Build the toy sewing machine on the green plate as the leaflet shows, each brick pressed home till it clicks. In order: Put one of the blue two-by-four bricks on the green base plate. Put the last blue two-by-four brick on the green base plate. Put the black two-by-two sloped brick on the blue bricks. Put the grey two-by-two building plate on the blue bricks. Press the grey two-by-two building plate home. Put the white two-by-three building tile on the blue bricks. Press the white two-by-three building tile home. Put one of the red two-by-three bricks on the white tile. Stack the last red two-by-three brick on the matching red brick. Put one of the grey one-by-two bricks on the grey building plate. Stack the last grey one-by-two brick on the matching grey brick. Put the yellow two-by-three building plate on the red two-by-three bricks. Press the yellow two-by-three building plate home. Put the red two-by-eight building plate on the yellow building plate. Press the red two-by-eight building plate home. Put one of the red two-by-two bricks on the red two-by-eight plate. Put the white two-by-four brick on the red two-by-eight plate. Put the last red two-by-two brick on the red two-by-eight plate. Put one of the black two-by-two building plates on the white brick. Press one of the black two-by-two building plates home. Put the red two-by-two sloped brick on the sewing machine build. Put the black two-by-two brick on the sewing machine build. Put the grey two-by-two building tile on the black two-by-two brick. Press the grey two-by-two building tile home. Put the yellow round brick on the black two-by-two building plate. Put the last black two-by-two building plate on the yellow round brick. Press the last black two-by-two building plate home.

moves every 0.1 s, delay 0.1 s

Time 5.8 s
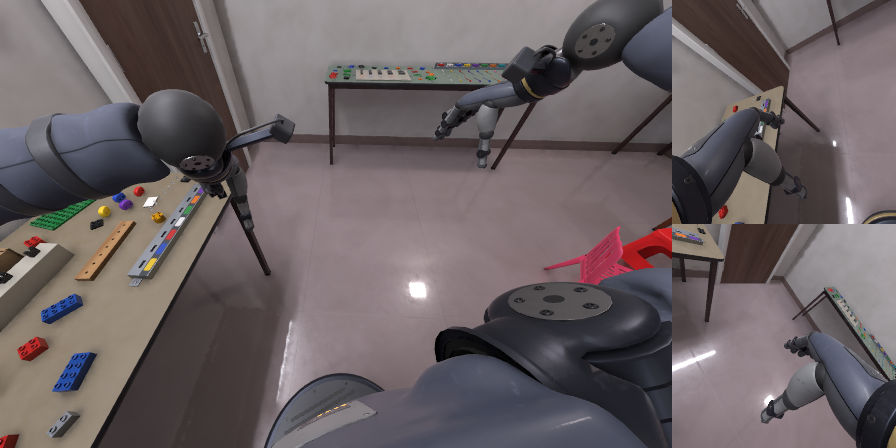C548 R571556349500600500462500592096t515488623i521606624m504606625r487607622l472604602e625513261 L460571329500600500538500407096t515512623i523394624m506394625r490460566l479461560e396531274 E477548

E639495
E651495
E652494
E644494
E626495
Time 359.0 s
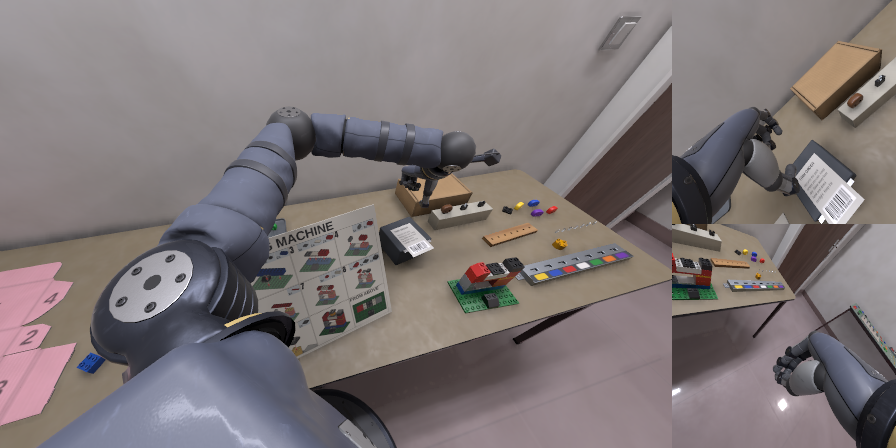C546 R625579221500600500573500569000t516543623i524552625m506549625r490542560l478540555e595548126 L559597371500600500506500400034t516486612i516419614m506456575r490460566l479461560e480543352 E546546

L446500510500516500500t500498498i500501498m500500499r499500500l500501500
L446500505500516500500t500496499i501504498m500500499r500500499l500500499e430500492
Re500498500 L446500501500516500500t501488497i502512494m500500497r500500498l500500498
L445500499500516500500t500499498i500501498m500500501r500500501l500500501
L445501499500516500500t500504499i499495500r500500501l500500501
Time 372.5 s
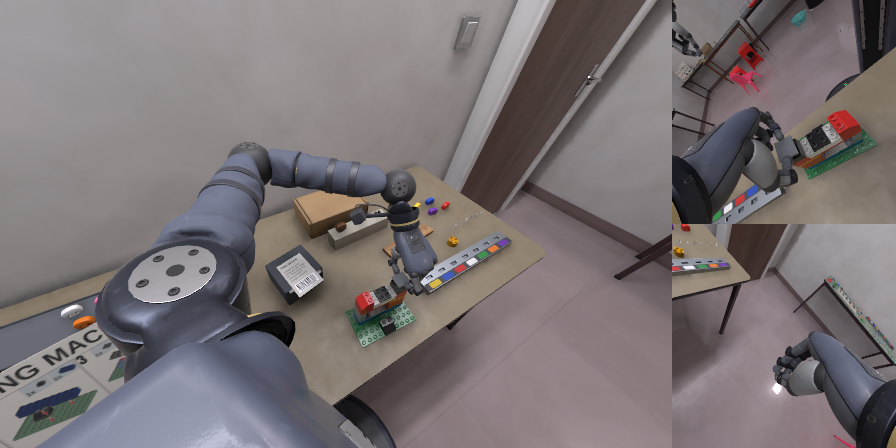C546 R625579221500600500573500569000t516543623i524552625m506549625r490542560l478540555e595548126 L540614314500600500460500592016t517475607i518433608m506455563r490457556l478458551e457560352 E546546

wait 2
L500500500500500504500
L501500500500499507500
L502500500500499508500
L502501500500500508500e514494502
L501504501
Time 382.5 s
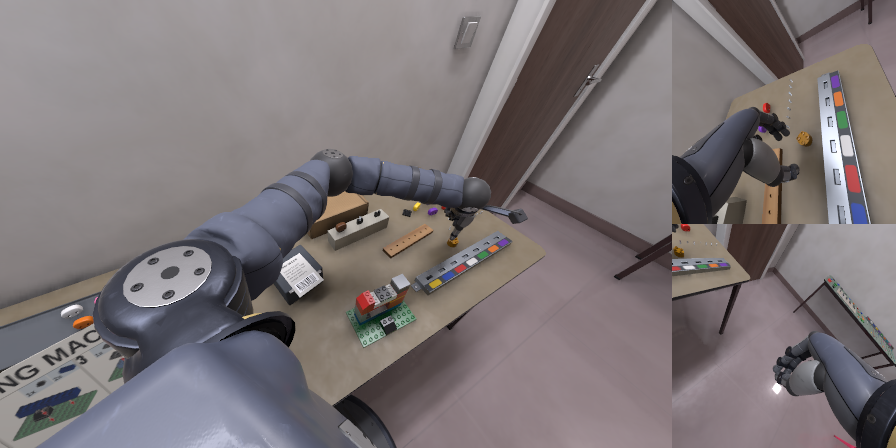C546 R625579221500600500573500569000t516543623i524552625m506549625r490542560l478540555e595548126 L593621361500600499442499418047t515484625i523423626m506422625r490460566l479461560e500560345 E546546

L515510511500482500500
L512512509501484500500
L507515505501488500500
L503512502500493500500e512502491
L501506501500497500500e504498496
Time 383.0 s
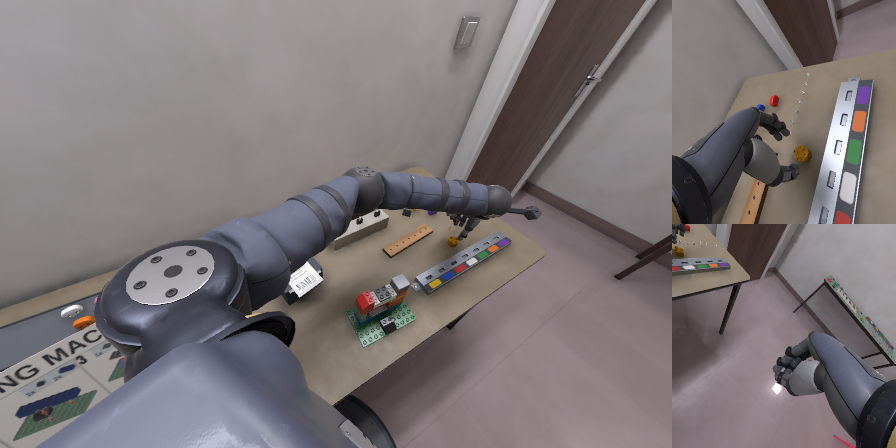C546 R625579221500600500573500569000t516543623i524552625m506549625r490542560l478540555e595548126 L601628367500600500473500404047t515484625i523423626m506422625r490460566l479461560e514565335 E546546

Le500499499
hold
hold
hold
L500510501
L500520502
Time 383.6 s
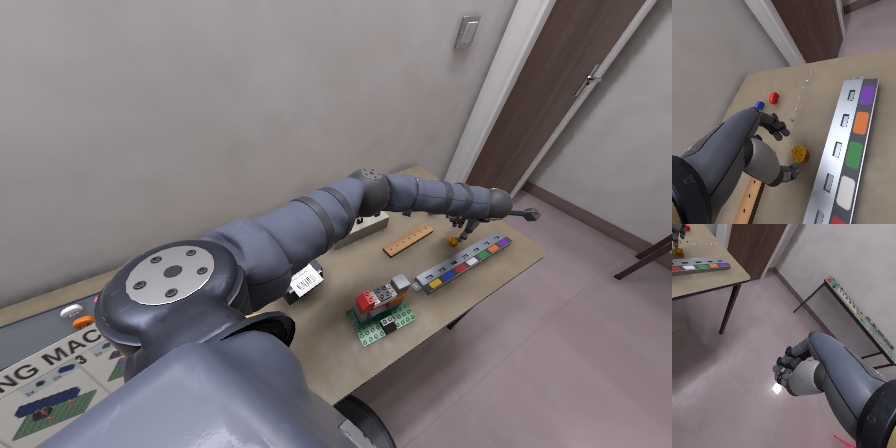C546 R625579221500600500573500569000t516543623i524552625m506549625r490542560l478540555e595548126 L601629367500600500476500403047t515484625i523423626m506422625r490460566l479461560e516564334 E546546

L500523501
L500520501
L500516500
L500511500
L500506500
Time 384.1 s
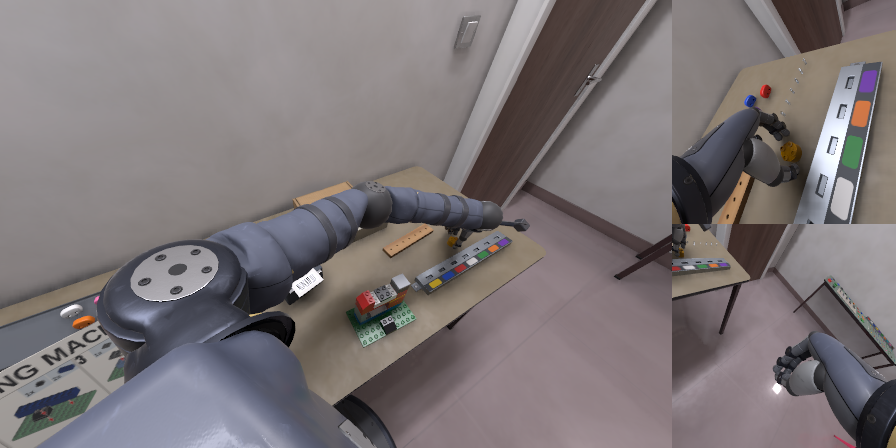C546 R625579221500600500573500569000t516543623i524552625m506549625r490542560l478540555e595548126 L601639368499600500476499403047t515484625i523423626m506422625r490460566l479461560e517570331 E546546

hold
hold
Lt500495500i500505500m500504500
Lm500505500
Lt500495500i500506500m500505500
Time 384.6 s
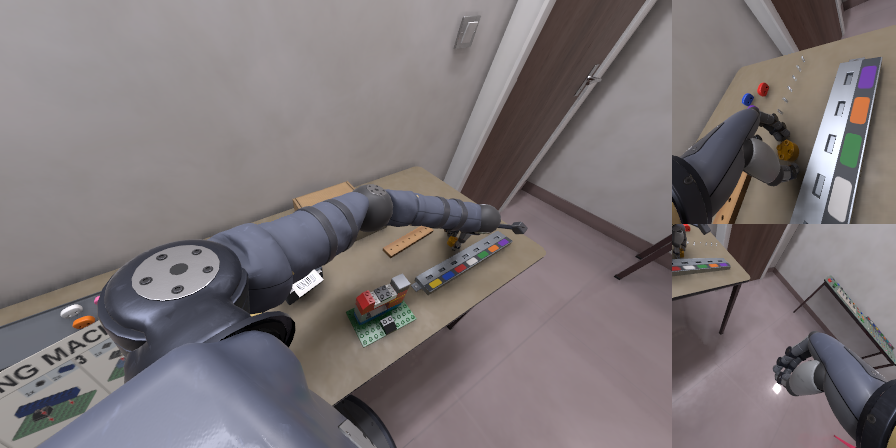C546 R625579221500600500573500569000t516543623i524552625m506549625r490542560l478540555e595548126 L601641368500600500476500403042t515482625i523425626m506424625r490460566l479461560e518571331 E546546

Lt500495500i500506500m500505500
Lt500496500i500506500m500505500
Lt500495500i500506500m500505500
Lt500495500i500506500m500505500
Lt500500499i500501500m500505500
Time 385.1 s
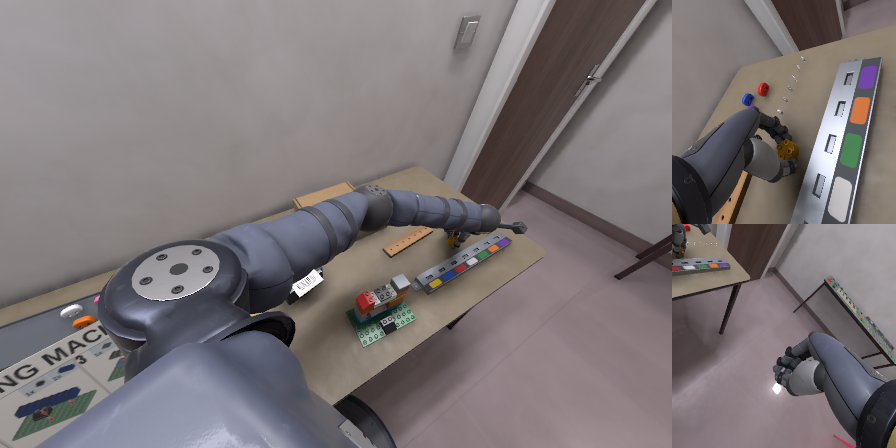C546 R625579221500600500573500569000t516543623i524552625m506549625r490542560l478540555e595548126 L601641368500600500476500403028t515476625i524433626m506432625r490460566l479461560e518571331 E546546

Lt500498499i500503499m500501499
Lt501492499i500505499m500501499r500500499
Lt501487498i499506499m500503499r500500497l500500498
Lm500504499l501500497
Lt501488497i499507498m500505498r500500497
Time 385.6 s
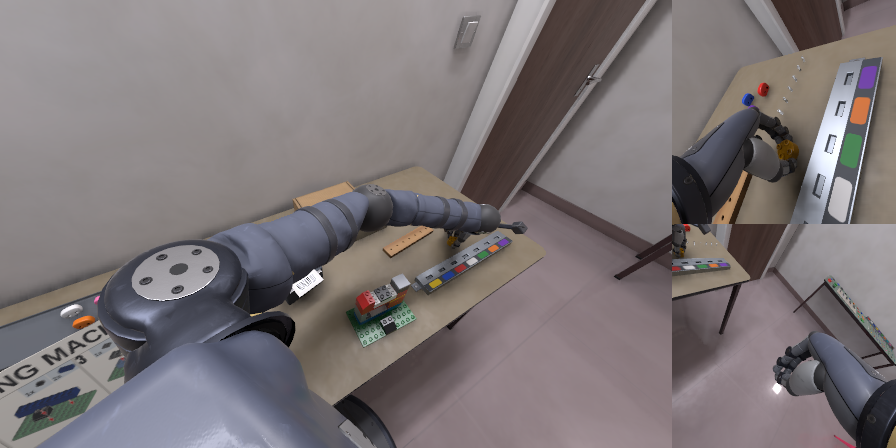C546 R625579221500600500573500569000t516543623i524552625m506549625r490542560l478540555e595548126 L601641368500600500476500403026t515475625i524435626m506433625r490460564l479461558e518571331 E546546

Li499508497r500500497l501499497
Lr500500497
Li499507498r500500497l500500498
Lr500500497l500500498
L500497500
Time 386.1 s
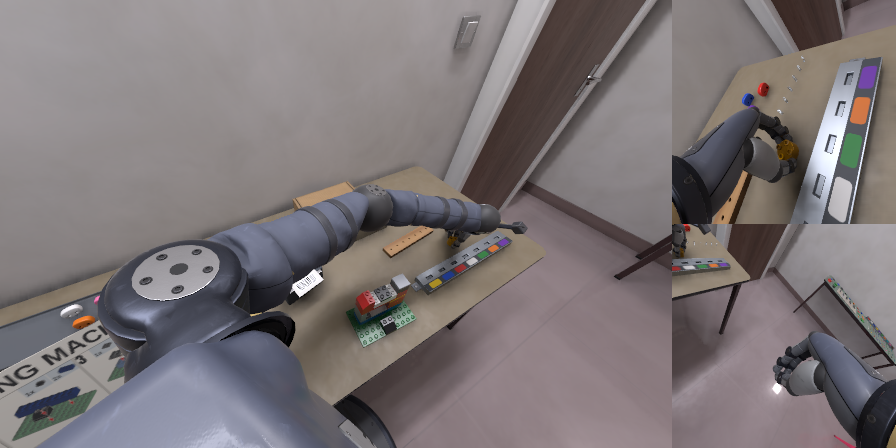C546 R625579221500600500573500569000t516543623i524552625m506549625r490542560l478540555e595548126 L601641368500600500476500403025t515475624i524435625m506434625r490460560l479461555e518571331 E546546

L500485500500502500500r500499498l500499498
L498473500500505500500
L494470498500510500500
L489475497500516500500t502488497r499499499l500499499e473483523
L485479495500518499500t502487497i499508498
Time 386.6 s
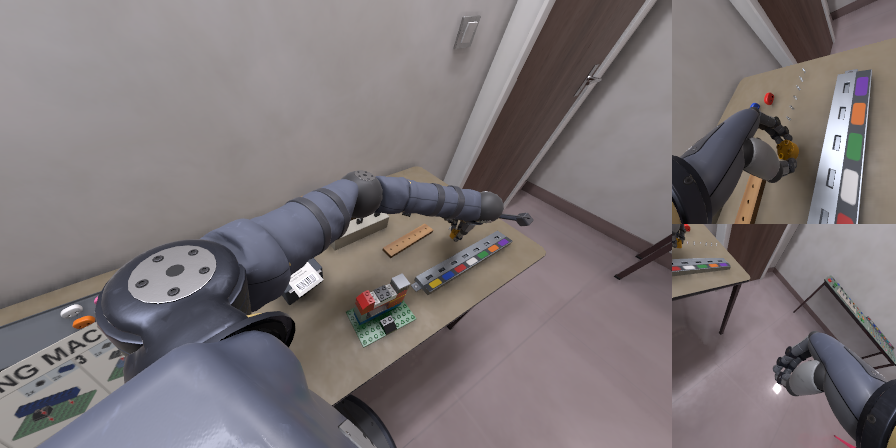C546 R625579221500600500573500569000t516543623i524552625m506549625r490542560l478540555e595548126 L599630367500600500465500406025t515474624i524435626m506434625r491459557l479460552e513566336 E546546

L481483494500519500500m500505499r499499499l500499499
L478486493499519500500r500498499
L477488492499518500500i498508498
L475491492500518500500
L475492492500519500500
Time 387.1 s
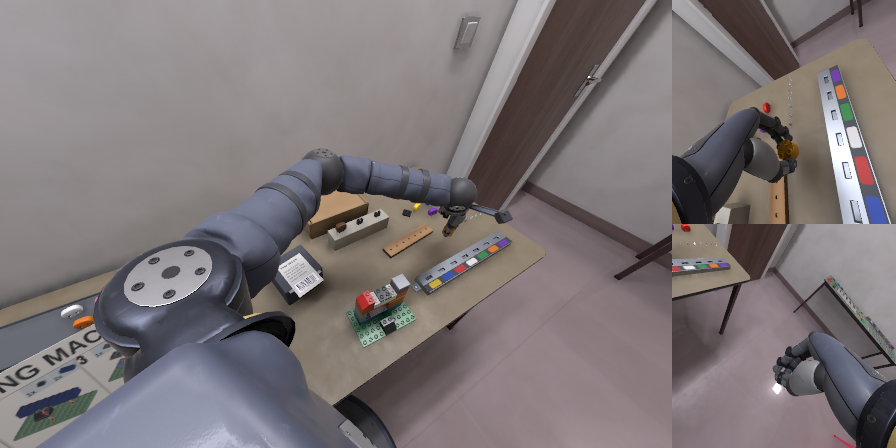C546 R625579221500600500573500569000t516543623i524552625m506549625r490542560l478540555e595548126 L588622363500600500434500424025t515474624i524435626m507434625r490457556l478458551e494561347 E546546

L475493492499519500500
L475494492499518500500e468493507
L475496491499518500500e467491506
L475496490500519500500
L475495490500519500500
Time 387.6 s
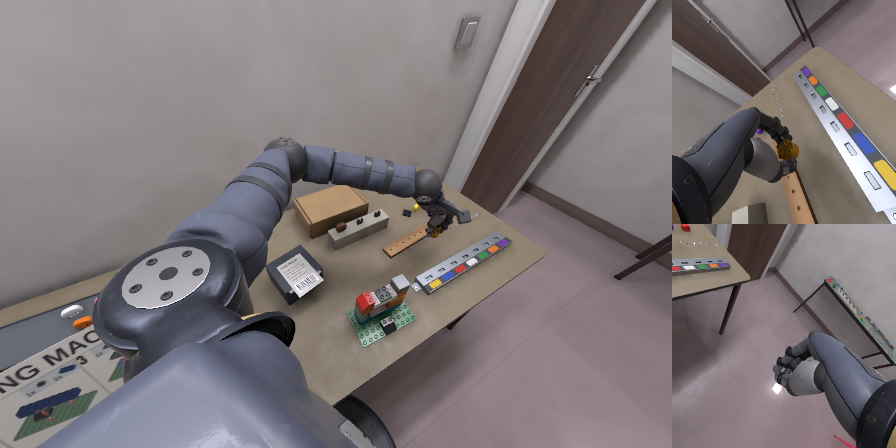C546 R625579221500600500573500569000t516543623i524552625m506549625r490542560l478540555e595547126 L574619359500600500412500452025t515474624i524435626m507434625r490457556l478458551e475557353 E546546

L476495489499518500500
L476495487499518501500
L477495487500519501500
L478495486500519500500
L478496484500519500500
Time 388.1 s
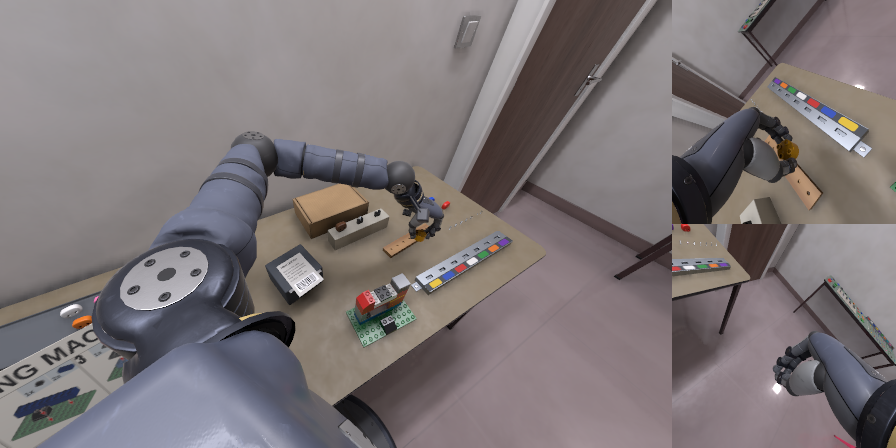C546 R625579221500600500573500569000t516543623i524552625m506549625r490542560l478540555e595548126 L561616352500600500401500486025t515474624i524435626m507434625r490457556l478458551e460554353 E546546

L479496483500519500500
L480495483499518500500
L481495482499518500500e485497497
L482495481500519501500e489495498
L483496480500519501500
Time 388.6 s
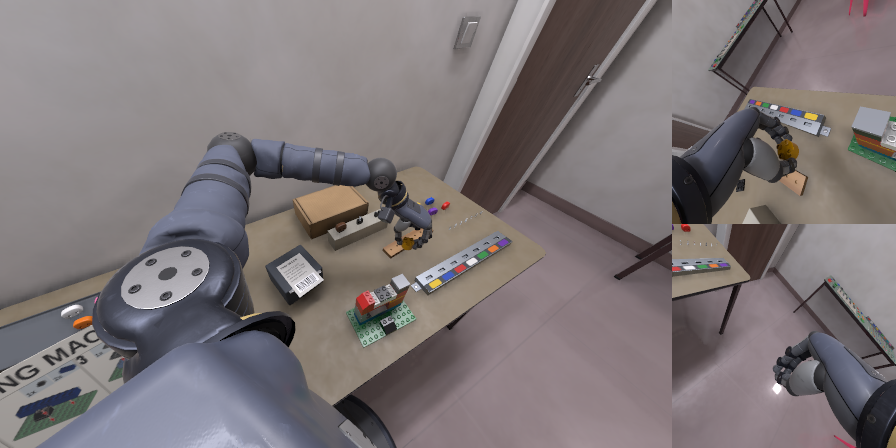C546 R625579221500600500573500569000t516543623i524552625m506549625r490542560l478540555e595548126 L550614343500600500402500521025t515474624i524435626m507434625r490457556l478458551e449554352 E546546

L484496479500519500500
L484495478500519500500
L485496477499519500500
L486495477499518500500
L487495477500518501500
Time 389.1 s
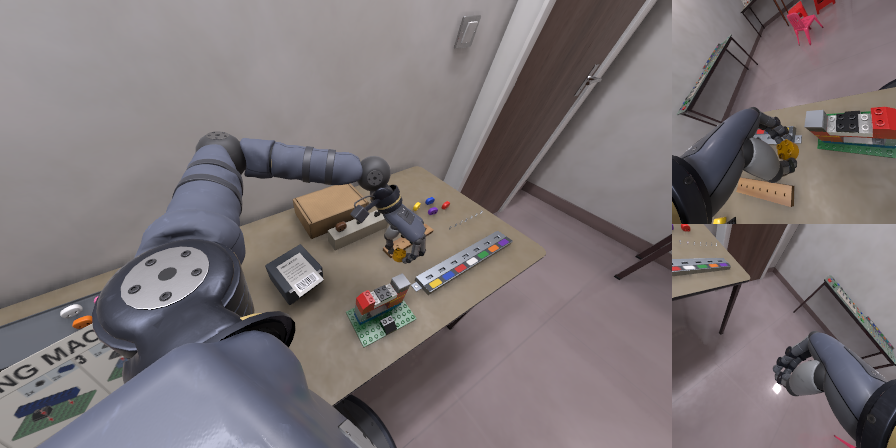C546 R625579221500600500573500569000t516543623i524552625m506549625r490542560l478540555e595548126 L542611332500600500414500551025t515474624i524435626m507434625r490457556l478458551e444553351 E546546

L487496477500519501500
L487496477500519500500
L486496477500518500500
L486496477499518500500e502496501
Re500498500 L487497477499518500500e505497501
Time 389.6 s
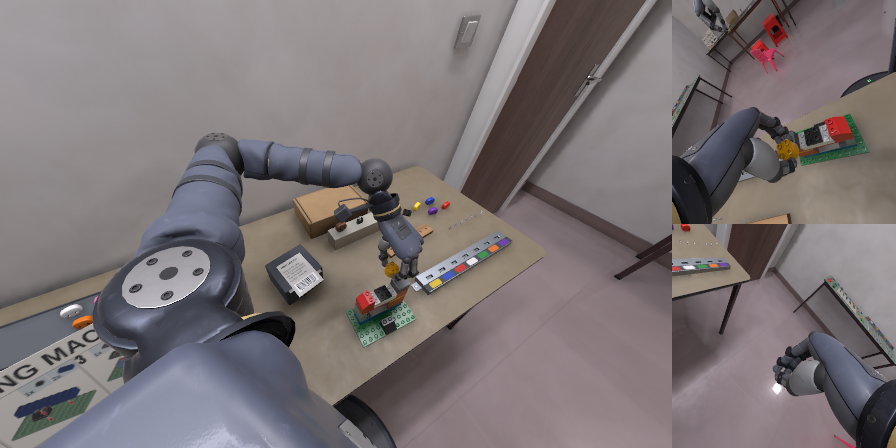C546 R625579221500600500573500569000t516543623i524552625m506549625r490542560l478540555e595548126 L534609320500600500437500577025t515474624i524435626m507434625r490457556l478458551e444554351 E546546

L488500478500518501500
L491508485500512501500
L495513493500506500500
L498510497t503487497m499506498
L500503499499501500500
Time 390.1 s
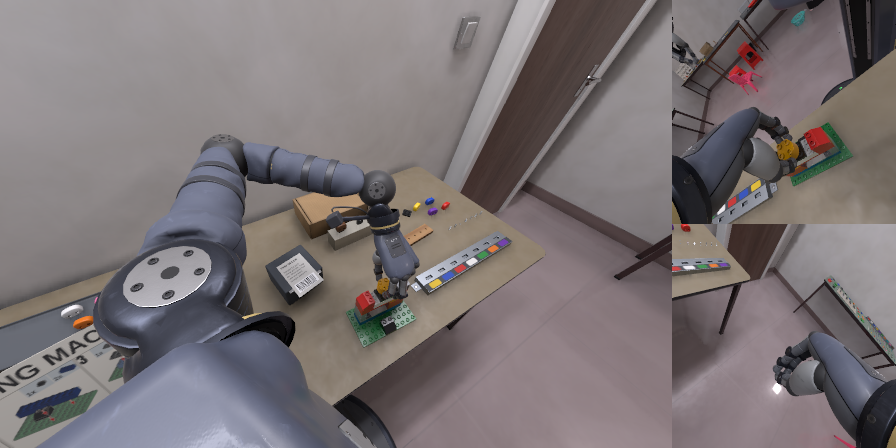C546 R625579221500600500573500569000t516543623i524552625m506549625r490542560l478540555e595548126 L529611310500600500459500591025t515474624i524435626m507434625r490457556l478458551e446555351 E546546

hold
L500500500500500500500
hold
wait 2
L501501500t500487497
L501503500500501500500
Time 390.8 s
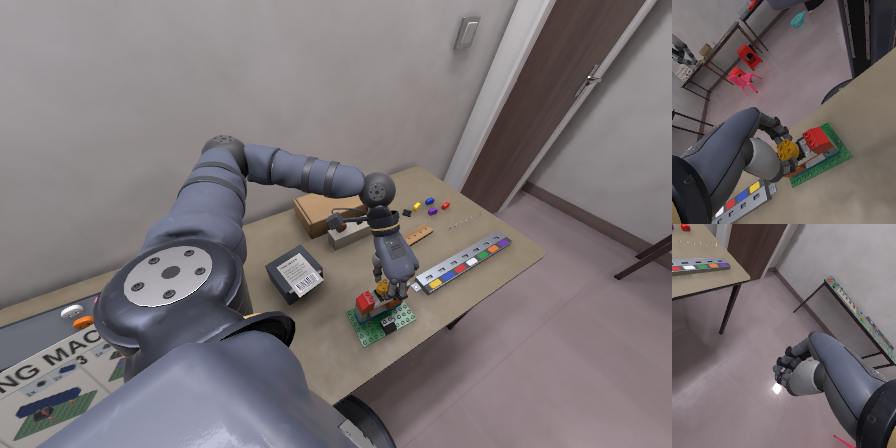C546 R625579221500600500573500569000t516543623i524552625m506549625r490542560l478540555e595548126 L529612310500600500460500591025t516475624i524435626m506434625r490457556l478458551e446555351 E546546

L500505500
L500506500
L500505500
L500503500
L500502500
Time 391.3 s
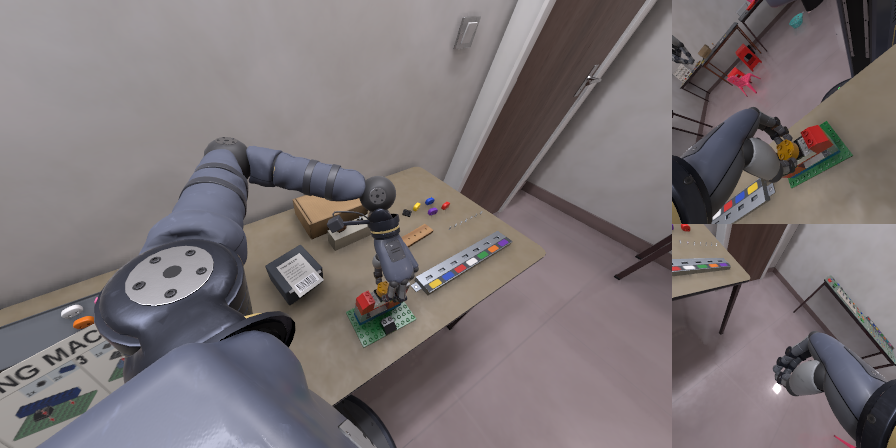C546 R625579221500600500573500569000t516543623i524552625m506549625r490542560l478540555e595548126 L529615310500600500460500592025t515475624i524435626m506434625r490457556l478458551e447556351 E546546

hold
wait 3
L500504500t501481495i498511497m500507497
L500506500t501479494i498512496m500509496
L500507500t501478494
L500509501m500508497
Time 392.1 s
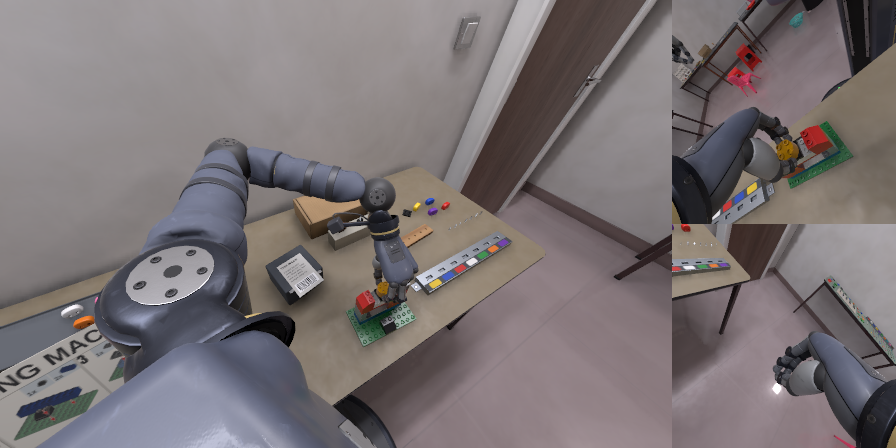C546 R625579221500600500573500569000t516543623i524552625m506549625r490542560l478540555e595548126 L529616310500600500460500592024t516475624i523436625m506435624r490457556l478458551e447557351 E546546

L500509501
L500509501
L500510501
L500509501
hold
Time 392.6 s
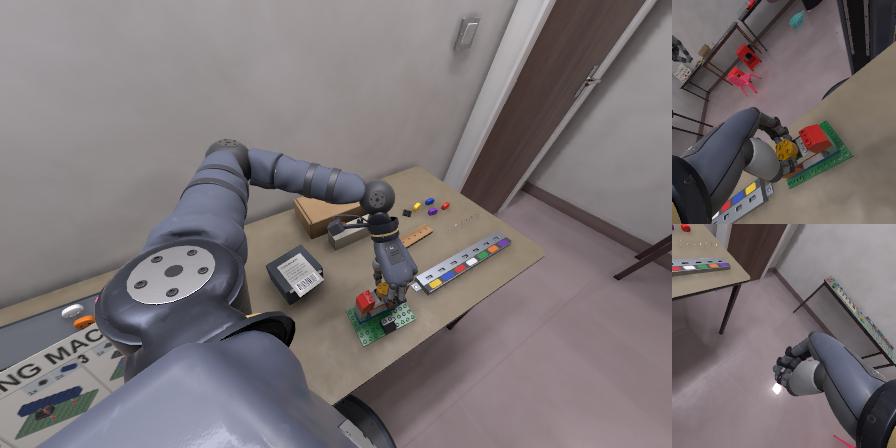C546 R625579221500600500573500569000t516543623i524552625m506549625r490542560l478540555e595548126 L529617310500600500460500592024t516475624i524436625m506436624r490457556l478458551e447557352 E546546

hold
L500503501
L500500501t501483496i499508498m500505499
L500500501t500494499i500503499m500502499
Lt500501500i500499500m500500499
Lt500502500i499498500m500499500
Lt500503500i499497500m500497500
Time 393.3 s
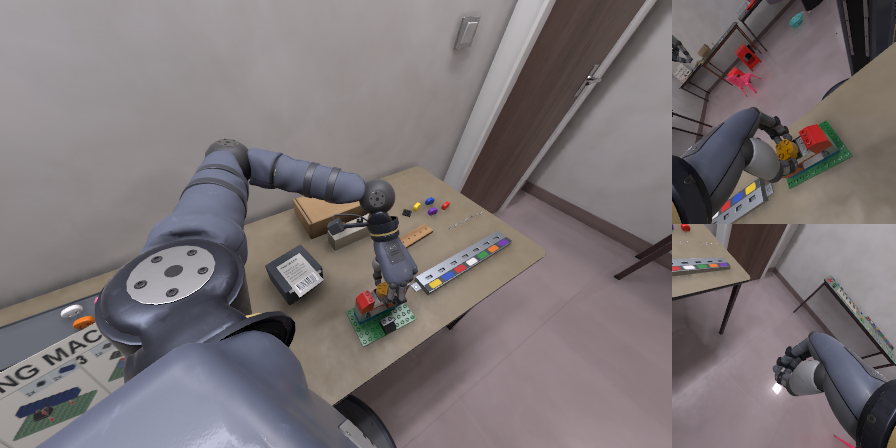C546 R625579221500600500573500569000t516543623i524552625m506549625r490542560l478540555e595548126 L529616310500600500460500592027t516476625i524434625m506434624r490457556l478458551e447557351 E546546

Lt500504500i500497500m500496500
Lt500505500i500493500m500493501r500502504l500500503
Lt499502500r500501503l500501503
Lr500502506l501502506
Lr500500504l500501503
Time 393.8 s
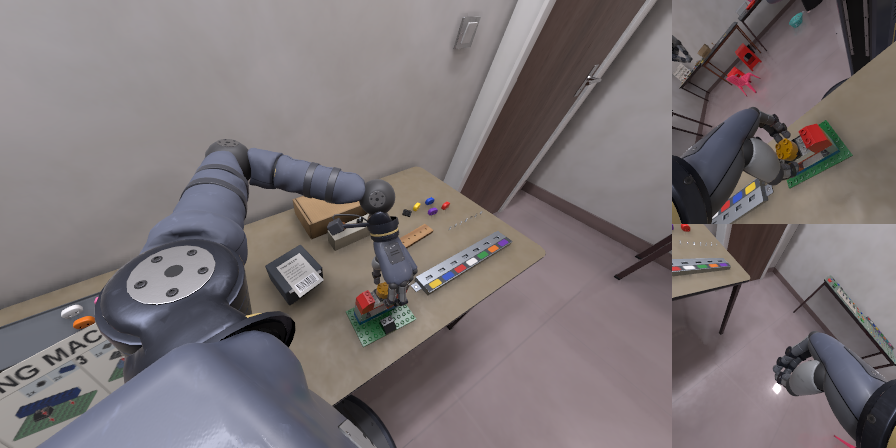C546 R625579221500600500573500569000t516543623i524552625m506549625r490542560l478540555e595548126 L529617310500600500460500592039t515481625i523426625m506427625r490458559l478459554e447557351 E546546

L500498500r500500504l500500503
L500491500r500500502l500500502
L500482500r500500502
L500475500r500500502
L500474499l501500501e498487501
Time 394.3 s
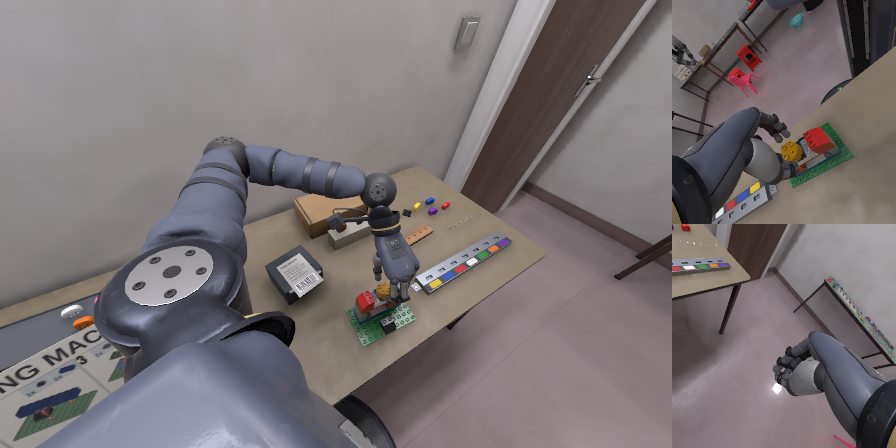C546 R625579221500600500573500569000t516543623i524552625m506549625r490542560l478540555e595548126 L529611310500600500460500592040t515481625i523426625m506426625r490459564l478460558e446556351 E546546

L500479500r500501501e499488501
L500485500e501496500
L500493500500501500500l500501501e501500500
hold
L500501500
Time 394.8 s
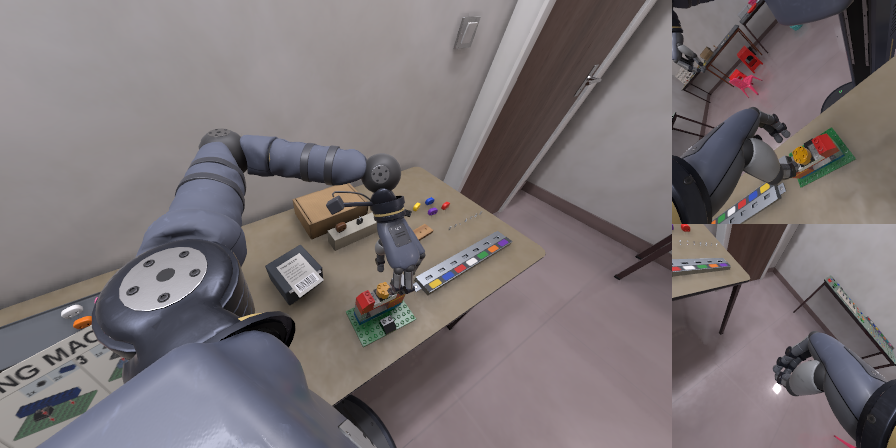C546 R625579221500600500573500569000t516543623i524552625m506549625r490542560l478540555e595548126 L529603310500600500461500592040t515481625i523426625m506426625r490460566l479461560e446552351 E546546

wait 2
Lt500503500i500495501m500504498
Lt500513501i497485502m499517487
Lt500524500i495476500m500529468
Lt500526498i493476497m501523459
Lt500519497m501510467
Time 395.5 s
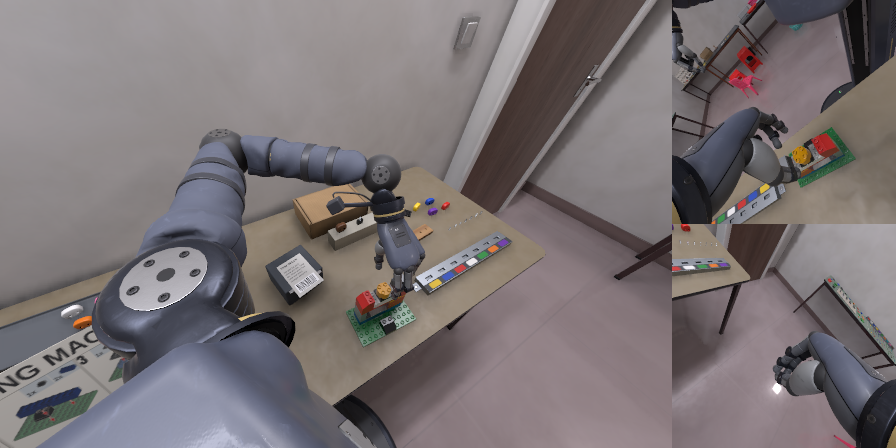C546 R625579221500600500573500569000t516543623i524552625m506549625r490542560l478540555e595548126 L529603310500600500461500592047t515489626i522414627m505440616r490460566l479461560e446552351 E546546

Li497493498m501502486
Lm500501494
Lm500500497
hold
L501500502500498500500t500491501i499504501
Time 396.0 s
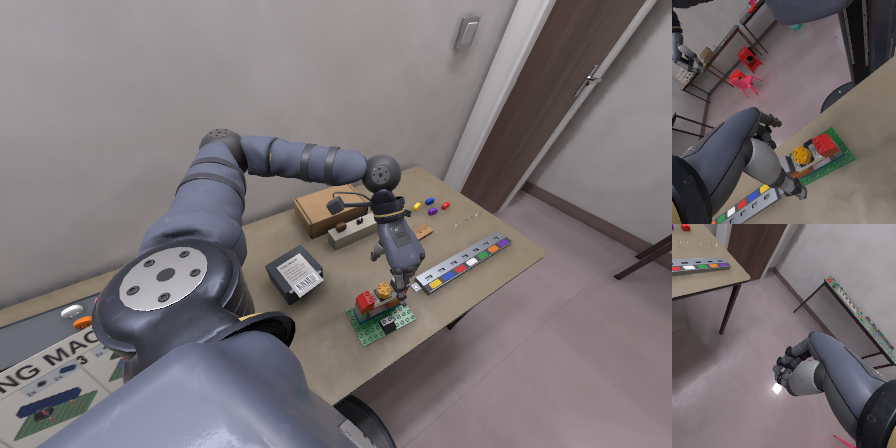C546 R625579221500600500573500569000t516543623i524552625m506549625r490542560l478540555e595548126 L529603310500600500461500592071t515512623i516396624m506457576r490460566l479461560e446552351 E546546

L505502511500492500500t500484501i499512501m500500499
L509505522500486500500t501484498i500512501
L511506527500482500500t500488492i500509498
L512506528500481500500t501487484i500509489
L512506528500481500500t501491486i501512482
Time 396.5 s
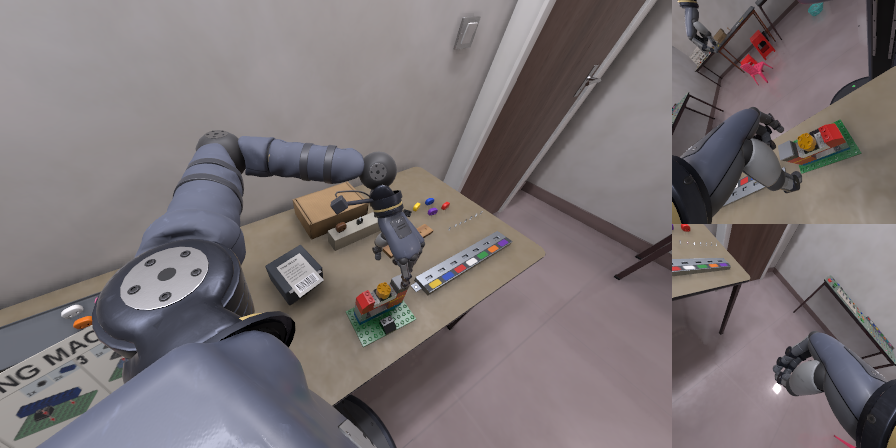C546 R625579221500600500573500569000t516543623i524552625m506549625r490542560l478540555e595548126 L532605316500600500448500585048t515495623i515409626m506456574r490460566l479461560e444553351 E546546

L512506528501482500500i501510485
L511506528501482500500t499499498i500499500
L512506527500481500500t500494498i500501502m500500499r500500499l500499499e498498500
L512506528500481500500t500499500i500500499m500500501r499500500e502497501
Re500500500 L512505528501482500500t500496499i501506495m500500499r500500499
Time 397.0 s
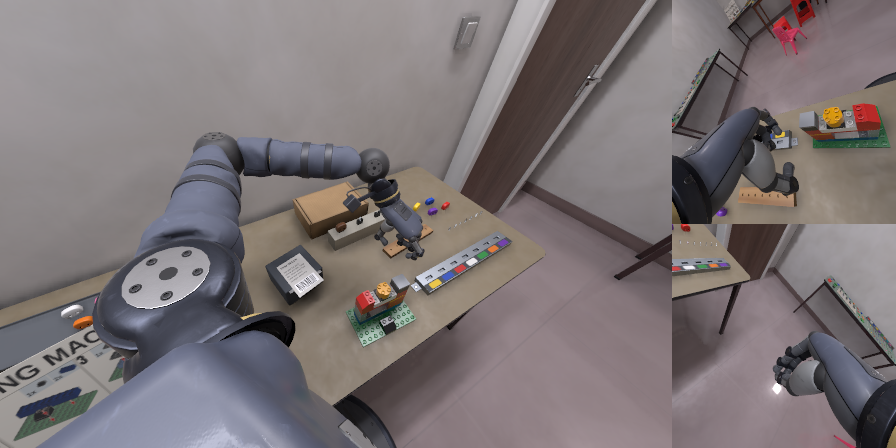C546 R625579221500600500573500569000t516543623i524552625m506549625r490542560l478540555e595548126 L539608333500600500419500559030t516483607i515421613m506456574r490460566l478461560e443553351 E546546

L512505527501482499500t500493498i501509494m500500497r500500497l501500497
L512506527500481499500t500500499i500498500m500500501r500500501l501501501
L511507528500481500500t500503500i500497500m500500502l500500501
L512506528501482500500m500500502r500500502l500500502
L512506527501482500500
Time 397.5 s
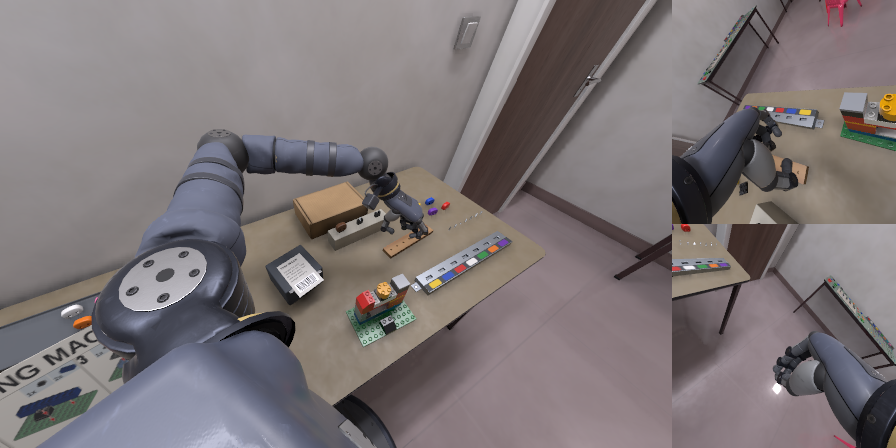C546 R625579221500600500573500569000t516543623i524552625m506549625r490542560l478540555e595548126 L546611349500600499404500527025t516480606i516424608m506457574r490460566l479461559e446552351 E546546

L512506527500481500500
L512505528500481500500
L512506528501482500500
L511506528501482500500
L512506527500481500500
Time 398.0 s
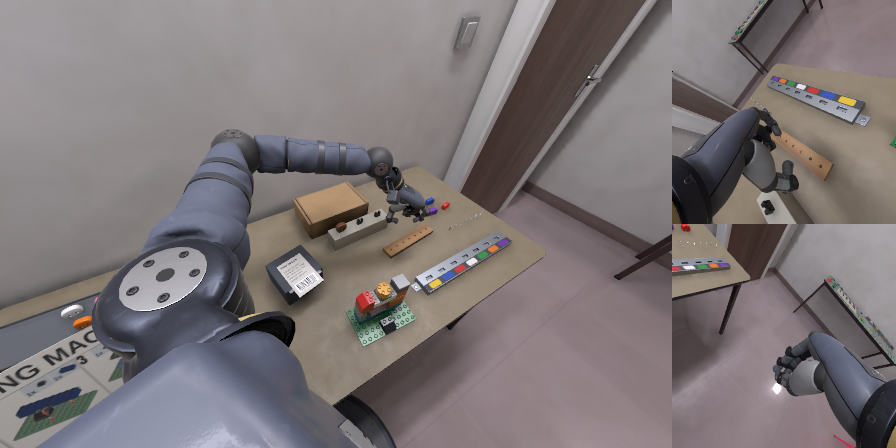C546 R625579221500600500573500569000t516543623i524552625m506549625r490542560l478540555e595548126 L553615364500600500400500492027t516482606i517424607m506457574r490460566l479461560e452553352 E546546

L512506527500481500500
L512506527501481500500
L512506528501481500500
L512506528501482500500
L511506527501482500500e523501501
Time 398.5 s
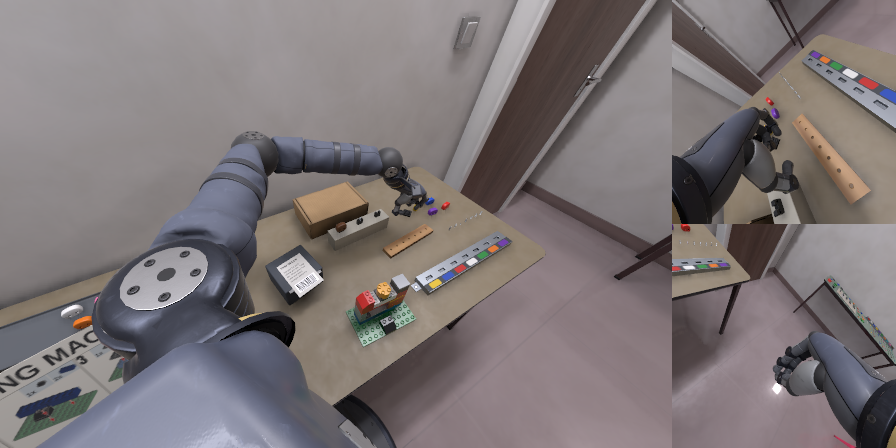C546 R625579221500600500573500569000t516543623i524552625m506549625r490542560l478540555e595548126 L560618379499600499410499457027t516482606i517424607m506457574r490460566l479461560e461555353 E546546

L512506527500481499500e523500500
L512507527500481499500
L511510527501482500500
L511511526501482500500
L511513525501481500500
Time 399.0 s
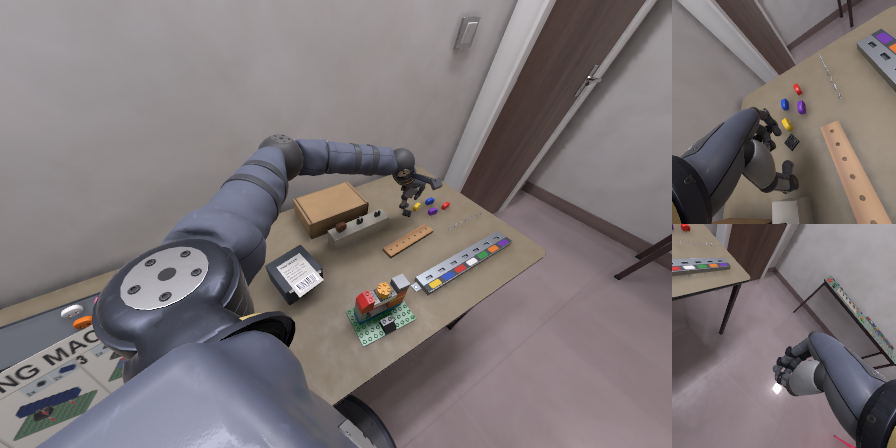C546 R625579221500600500573500569000t516543623i524552625m506549625r490542560l478540555e595548126 L566622392500600499427499431027t516482606i517424607m506457574r490460566l479461560e474556353 E546546

L510517522500481500500
L508520519500482500500
L505521512501486500500
L502519505501491501500
L500512502
